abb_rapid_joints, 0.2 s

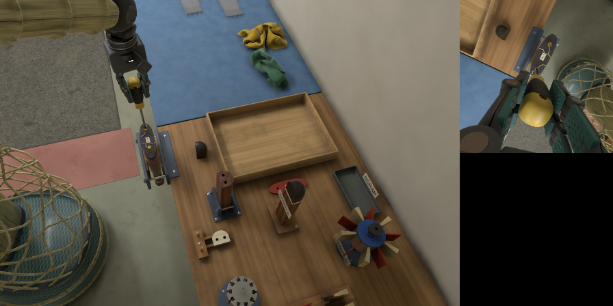R joints 142 10 50 108 139 59 129, 609 91 309, 0 -1 -100, -90 -45 0, 31. Torso joints 643. Base. Camera 808 -522 983, 5 53 -85, 100 -2 5
MoveAbsJ [142.1,9.8,50.4,108.3,138.9,59.2,128.5], vmax, fine, tool0;
g_MoveTo 30.7;
Set_torso [643.1];
Set_base [0.0,0.0,0.0];

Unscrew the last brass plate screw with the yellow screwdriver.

MoveAbsJ [141.9,9.5,50.3,108.4,138.8,58.7,128.8], vmax, fine, tool0;
g_MoveTo 0.4;
